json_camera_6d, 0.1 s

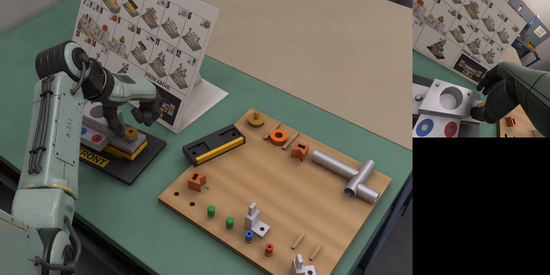R -156 -31 1032, 1 69 72, 75 -48 45, 43, tips 20 24 149, 30 86 150, 8 86 150, -13 49 80. Base. Camera 819, -1 -69 -73
{"arm": {"position": [-0.156, -0.031, 1.032], "rotation": [-0.662, -0.539, 0.521, 0.750, -0.484, 0.451], "gripper": 0.043, "thumb": [0.020, 0.024, 0.149], "index": [0.030, 0.086, 0.150], "middle": [0.008, 0.086, 0.150], "ring": [-0.013, 0.049, 0.080]}, "base": [0.000, 0.000, 0.000]}

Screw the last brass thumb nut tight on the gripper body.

{"arm": {"position": [-0.146, -0.040, 1.041], "rotation": [-0.661, -0.540, 0.520, 0.750, -0.486, 0.449], "gripper": 0.040, "thumb": [0.019, 0.026, 0.149], "index": [0.030, 0.086, 0.150], "middle": [0.008, 0.086, 0.150], "ring": [-0.013, 0.049, 0.080]}, "base": [0.000, 0.000, 0.000]}
